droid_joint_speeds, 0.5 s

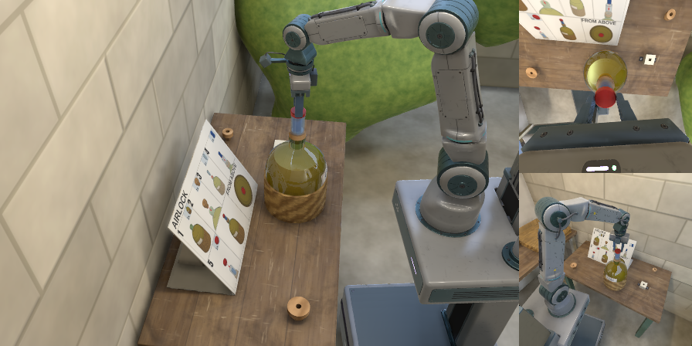R joints 18 12 -16 104 3 65 -34, 440 -232 1073, 0 0 -100, -1 -100 0, 40. Torso joints 499. Base. Camera 559 916 1952, -1 -72 -70, -100 3 -2

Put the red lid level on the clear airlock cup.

[-0.04, -0.29, 0.00, 0.09, -0.08, 0.19, 0.07, 0.22, 0.001, 0.000, 0.000, 0.000]
